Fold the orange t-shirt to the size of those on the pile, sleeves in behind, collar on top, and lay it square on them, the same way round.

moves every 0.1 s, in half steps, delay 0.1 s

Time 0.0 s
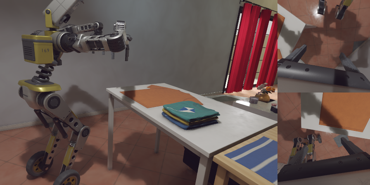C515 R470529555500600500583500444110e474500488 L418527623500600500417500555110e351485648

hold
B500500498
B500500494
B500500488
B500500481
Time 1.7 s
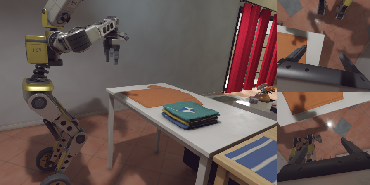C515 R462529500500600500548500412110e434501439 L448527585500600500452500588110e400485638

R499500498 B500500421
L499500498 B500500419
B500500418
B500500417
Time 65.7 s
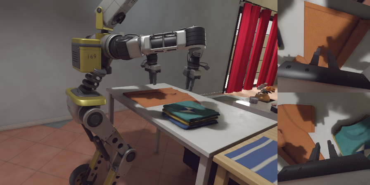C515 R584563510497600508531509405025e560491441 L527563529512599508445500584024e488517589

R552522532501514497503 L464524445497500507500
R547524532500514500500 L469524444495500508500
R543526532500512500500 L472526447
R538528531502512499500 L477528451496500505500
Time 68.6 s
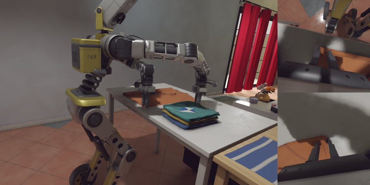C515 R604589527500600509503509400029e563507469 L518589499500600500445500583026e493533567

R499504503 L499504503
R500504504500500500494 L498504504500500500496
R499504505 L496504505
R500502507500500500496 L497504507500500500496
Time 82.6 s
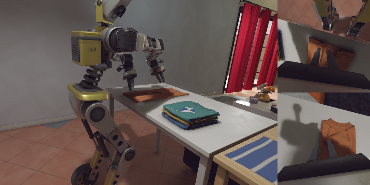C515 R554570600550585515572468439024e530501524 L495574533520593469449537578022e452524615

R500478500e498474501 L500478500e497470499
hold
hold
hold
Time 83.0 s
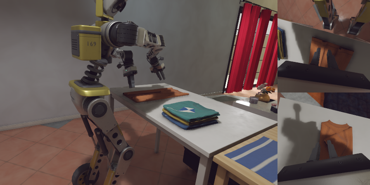C515 R554567600550585515572468439024e529498524 L495571533520593469449537578022e452520615

hold
hold
R500496481502506503500 L499498505498494501500
R499492461504514507500 L495500510498486504500
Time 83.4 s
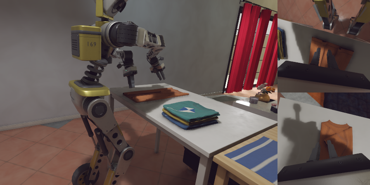C515 R554567599550586514571469437024e531497523 L495571534521593469448537577022e451520615

R499492449505518509500 L494500513498482504500
R497492445505518509500 L493500516498480504500
R495492442505520509500 L492502517496478505500
R493490439506524510500 L490502515496476505503
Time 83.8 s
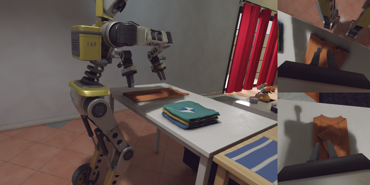C515 R553565587546588512564476427024e541491514 L494571537522593470436537567022e446520617

R491492435507526512500 L490502515496474505500
R489494432507526512500 L490502518497474507500
R485496429507526512500 L490504518497472507500
R481496430507528512503 L490504518497470507504
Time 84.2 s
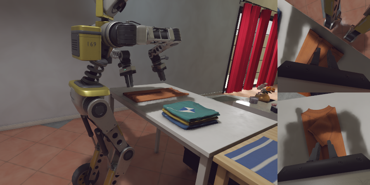C515 R551563572540591509550486414024e550487504 L491572541524593472422536551025e441521618

R478498429508530514500 L490504518495470508500
R476500430508530514500 L492506517495468508500
R474502429508530514500 L492506517495468508500
R470502432508532514500 L490506515495468508500
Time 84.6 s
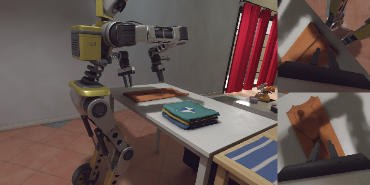C515 R545563557533594507530496405027e557486492 L489573545525593474410532530026e435523618

R467504434509534515500 L489508513495468508500
R463506436509534515500 L490510515497468507503
R463510438509532515500 L492510514497466507500
R462512441508532514503 L491510512495466508500
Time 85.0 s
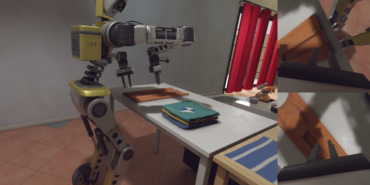C515 R538564543524597507505506400027e561488481 L487575548526594478404528505029e430524618

R460512445508534514500 L490510511495468508500
R459512448509534515500 L492510510494470506500
R459514452509534515500 L494510509496470505500
R458516458509532515500 L494512509497470507503
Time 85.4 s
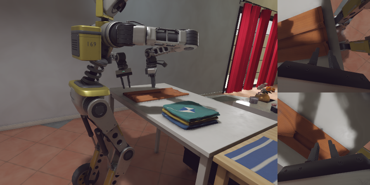C515 R529567531515598509479512403030e563493471 L485577550526594480404523481029e426526617

R458518462509532515500e502522468 L494512506497472507500
R460518466509532515500e500520472 L494512506495472508500
R462518469508532514500e500526472 L496510505496474505500
R462520472508530514500 L496510505496476505500
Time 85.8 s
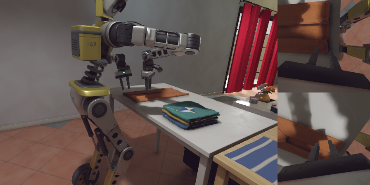C515 R520571523507599514455515412030e563498465 L484580551526595483410517461032e424528616

R463520478510528513500 L495510503496478505500
R468520482509528511500 L495510503499480505500
R470520485507528512500 L497510502499482505500
R472520489507526512500 L498508501498484504500
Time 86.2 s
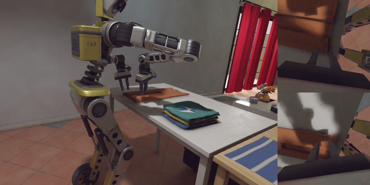C515 R513576519502598519435516425030e562506459 L483582552524596485416513447032e423530615

R474518492507524512500 L498504501498490501500
R476518496506524510503
R481518500506522510500
R484516500507520508500
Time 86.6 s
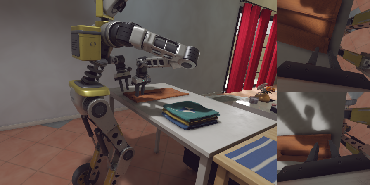C515 R507580518498597524422513439033e560512456 L483582552524596485419512443032e423530615

R487514501507518508500
R487512501504514507500
R494508501502508503500
hold
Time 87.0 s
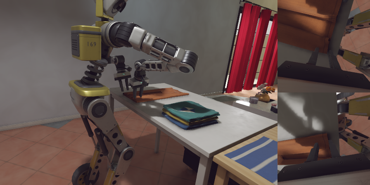C515 R505582518496596528415512448033e559516454 L483582552524596485419512443032e423530615

hold
R499500498
L500502500
R501508497 L501508497
R501516497 L501516497
R501518497 L501518497
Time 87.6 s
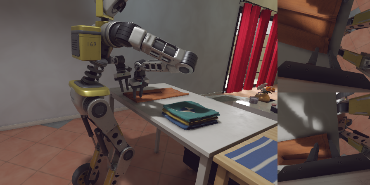C515 R505583518496596528415512448033e558517454 L483583552524596485419512443032e423531614

R502518499 L500518500
R502516499e500500500 L502516499
R501514497 L502514499
R501510497 L499512498
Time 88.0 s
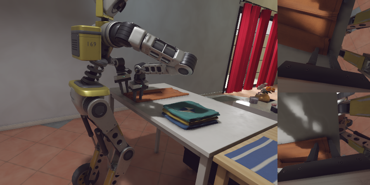C515 R505587518496596528415512448033e558518453 L484587551524596485419512443032e422532613

R499508498 L499508498
R500506500 L500506500
R500504500
L500504500
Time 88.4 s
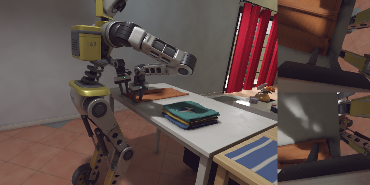C515 R505589517496596528415512448033e558519453 L483588551524596485419512443032e422533613

hold
R503502501 L503504501
R505502501500500500495 L505504504500500500496
R507502503 L508504505
R508502505500500500493 L509504506502500499492
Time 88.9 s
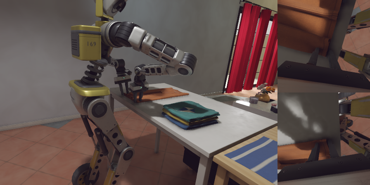C515 R506589517496596528415512448028e558518453 L484589551524596485419511443029e422532613

R508500505 L509502506
R507500503500500500495 L508502505500500500492
R505500504 L508502505
R505500504500500500495 L507500503500500500496
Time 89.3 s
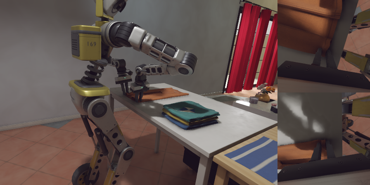C515 R507589518496596528415512448017e558518453 L485589552524596485418511443016e423532613

R505500504 L507500503
R507500503 L507502503
L504502502
hold
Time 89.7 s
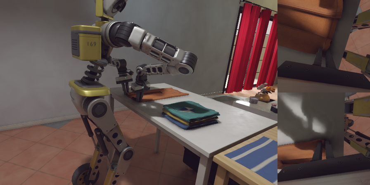C515 R508588519496596528416512448012e558517453 L486589553524596485418511443012e424532613

hold
R500502500500500500494 L501500502500500500494
R500502500500500500494 L501500502500500500494
L500502500500500500494
hold
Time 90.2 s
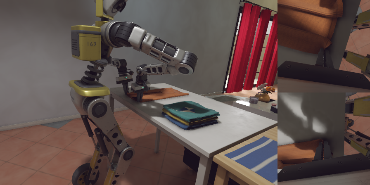C515 R508588519496596529416512448004e558517453 L486589553524596485419511443004e424532614

hold
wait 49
R500492500498500504500 L500492500
R501482502 L501482502498500504500
R502474503498498504500 L504474502
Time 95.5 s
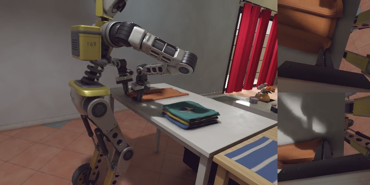C515 R508587519495596528415511448004e559516453 L486587553524596485418511443004e424531614

R503470501496498505500 L504470502496502505500e516482511
R504468502496498505500 L503468501497502507500
R504466502497498507500 L504466502497502507500
R504462502495498508500 L503462501495502508500
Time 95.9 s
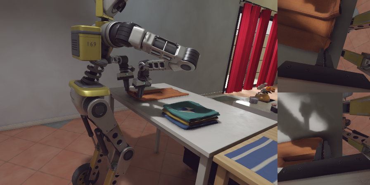C515 R509581520491596525416506446004e560511452 L487581554519596482418506444004e427528616

R504460502495498508500 L504460502495502508500
R501458502495498508500e508464505 L504458502495504508500
R503456501494498509500e506464506 L502456503495504508500
R504456502494496509500 L501456502494502509500
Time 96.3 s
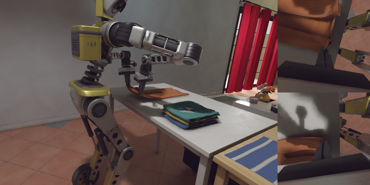C515 R509571520485596522416500445004e562504453 L488572554514597478416500445004e431524618

R504456502494496509500 L503454501493502511500
R503454501492496510500 L504454502493504511500
R503452501493496511500 L504454502494504509500
R501452502495498508500 L501452502495502508500
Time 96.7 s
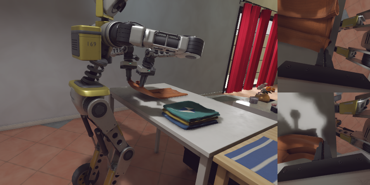C515 R510561520478596516418491443004e563498452 L488562554506596473415490448004e435520619

R501454502496498505500 L500452500497502507500
R500454500498498504500 L500454500498502504500
R500454500498500504500 L501454502498500504500
R500456500 L500456500
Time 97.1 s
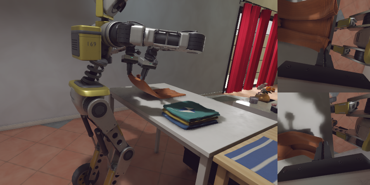C515 R510551520474596514419486442004e563493452 L488551555502596471415486449004e439516621

R500456500498500501500e500472500 L500456500e509490504
R500458500499498503500e500472500 L500458500498502501500e514478503
R500460500 L500460500
R500462500498500501500 L500462500499500503500
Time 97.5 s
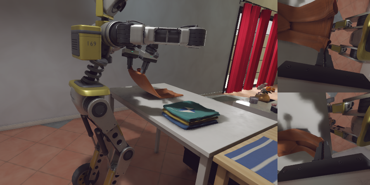C515 R510541520472595513420484442004e563488452 L488541555501595470415484450004e442511621

R500464500498500501500 L500464500
R500468500 L500468500
R500470500 L502470499
R500472500 L500472500
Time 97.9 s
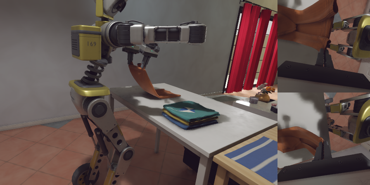C515 R510534520472595512420484442004e563484452 L488534555500595469415483449004e444507622

R500478500 L500478500
R500486500 L500488500
L500496500
hold
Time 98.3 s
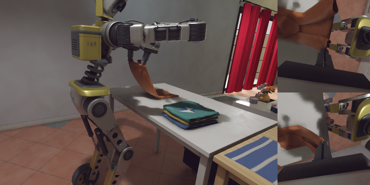C515 R510529520472595512420484442004e563483452 L488530554500595469415483449004e445506622

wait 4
R500498500 L500498500
R500488500 L500486500
R501476502 L501474502
R503470501 L501470502
